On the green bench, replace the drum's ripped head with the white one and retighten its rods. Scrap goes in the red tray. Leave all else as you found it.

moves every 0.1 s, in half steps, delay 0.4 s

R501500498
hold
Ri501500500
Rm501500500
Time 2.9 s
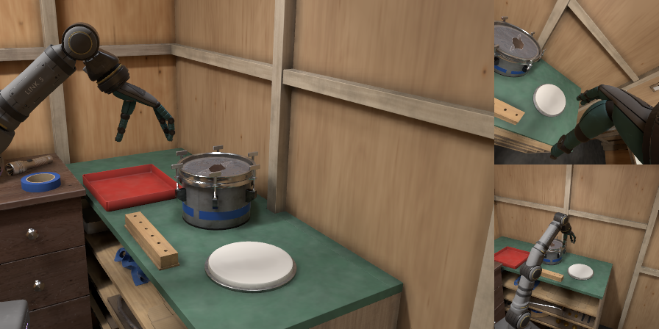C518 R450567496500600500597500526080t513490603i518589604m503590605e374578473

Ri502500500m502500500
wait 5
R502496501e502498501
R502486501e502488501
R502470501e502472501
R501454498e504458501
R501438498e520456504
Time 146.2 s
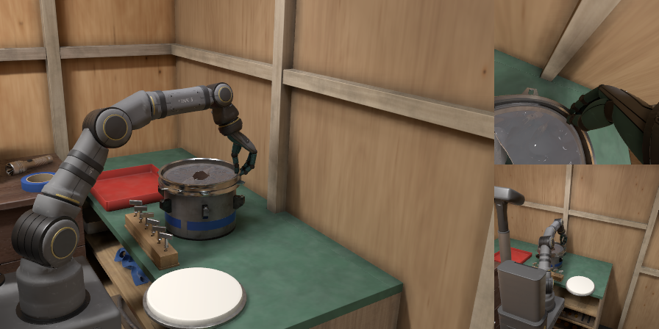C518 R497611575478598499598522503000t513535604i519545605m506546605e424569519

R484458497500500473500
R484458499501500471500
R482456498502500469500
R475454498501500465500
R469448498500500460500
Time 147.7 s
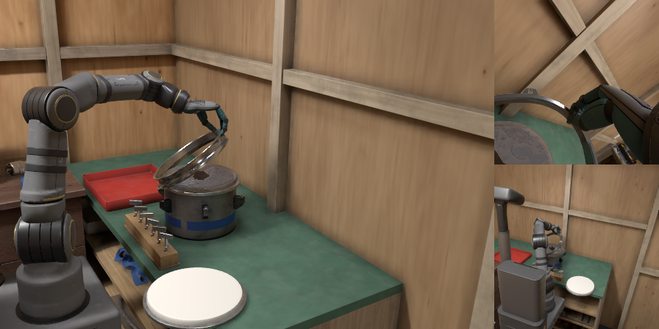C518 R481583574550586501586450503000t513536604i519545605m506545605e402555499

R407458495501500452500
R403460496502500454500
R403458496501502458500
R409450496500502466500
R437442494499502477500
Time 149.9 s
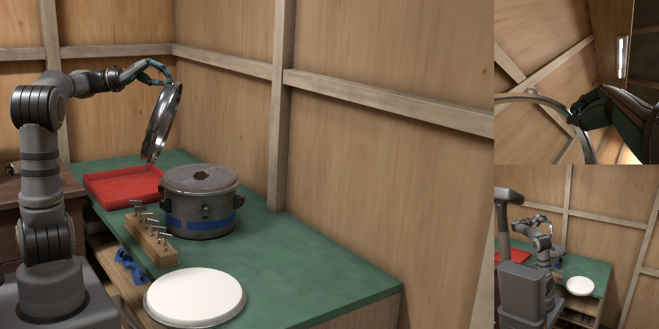C518 R453549566589545490545411495000t513536604i519545605m506545605e401553490

R626488423500544500500t505537475
R628510428500542500500e504514560
R630532435500540500500
R625554444500538500500
R618572452501536498500
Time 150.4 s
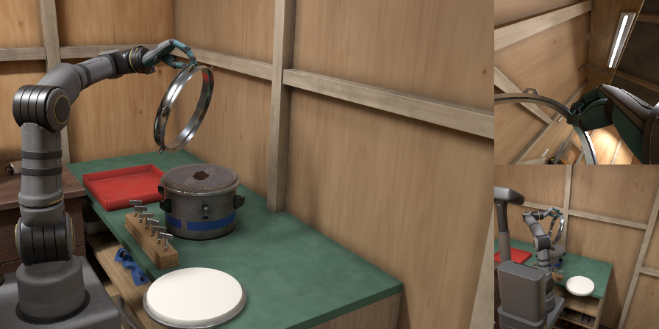C518 R473538548581545462541411481000t513536604i519545605m506545605e402554495

R612590460500534500500
R605604467500530500500
R597616474502528501500
R590624481502526501500
R580630486502524501500
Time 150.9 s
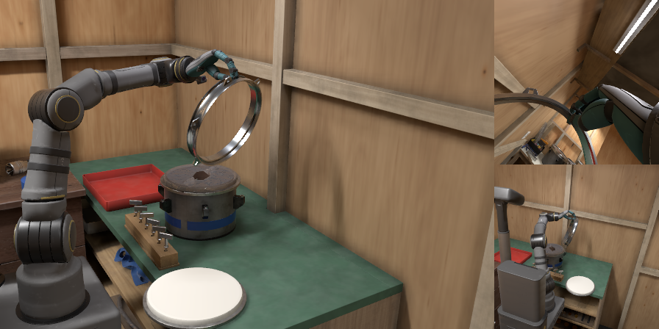C518 R497546536567545441534411471000t513536604i519545605m506545605e406559511

R575634489500522500500
R566636492500520500500
R559634492502518501500
R549624484505514504500
R540608473512508508500
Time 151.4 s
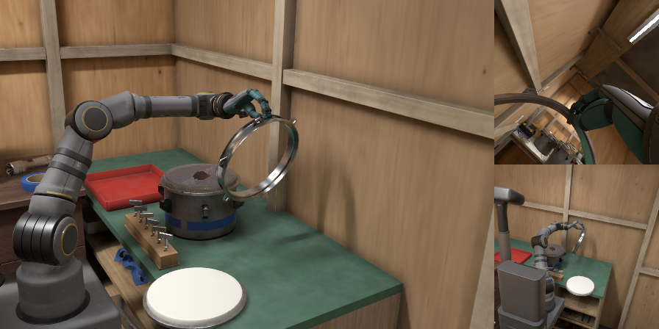C518 R515570531555545429528411465000t513536604i519545605m506545605e418573526

R539580452521504513500
R541554440526500517500
R532528447523500514500
R519512468
hold
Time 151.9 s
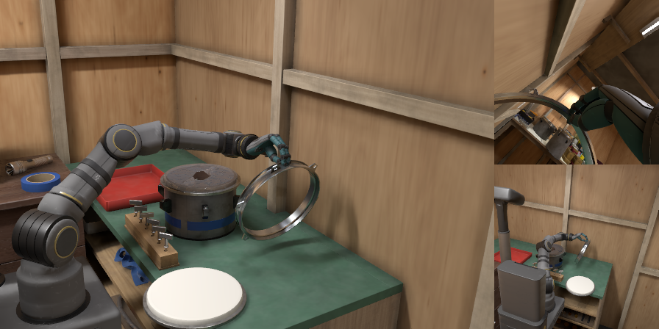C518 R526595528546548425526412459000t513536604i519545605m506545605e429585531

R501498496
R501498498502500501500
hold
R509504484507500504500
R524516459518500510500
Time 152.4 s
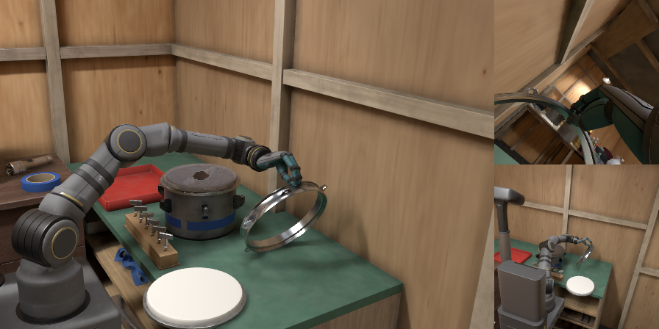C518 R530601521542559431531420450000t513536604i519545605m506545605e431583528

R537530436528500517500
R545538424533500521500
R545544424537500522500
R545546426537500522500
R541550431537500522500
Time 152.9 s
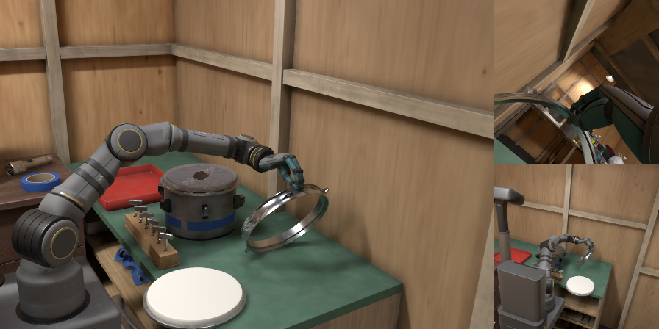C518 R533603516539566436535425444000t513536604i519545605m506545605e433581525

R537554436537500522500
R535556444537500522500
R532558447537500522500
R530562453537500522500
R527564454537500522500
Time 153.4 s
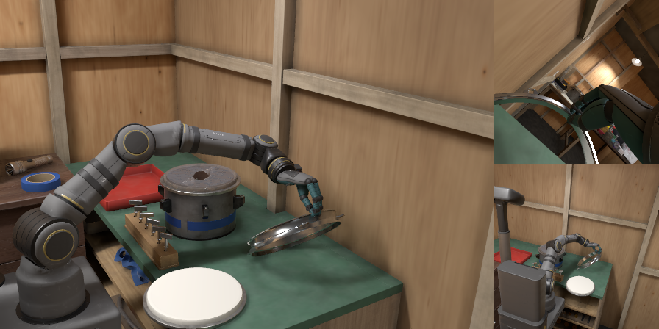C518 R541614503527585455545447428000t513536604i519545605m506545605e440579516

R524564459536500520500
R519558466534500519500
R515552473529498516500
R511544478523500514500
R510538482520500511500
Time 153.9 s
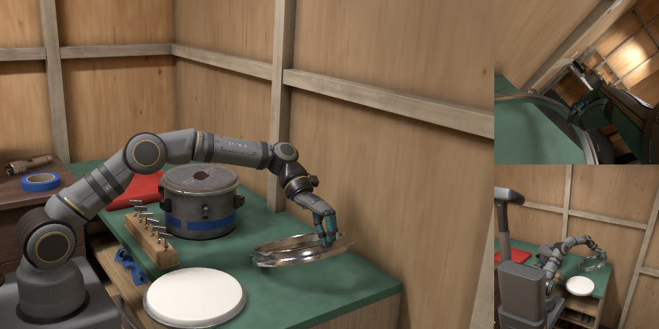C518 R547627494513597478551474418000t513536604i519545605m506545605e449582507

R509534486518500510500
R508534488518500510500t505536476m498481488
R506534489518500510500
R506534489516500509500
R506532489516500509500
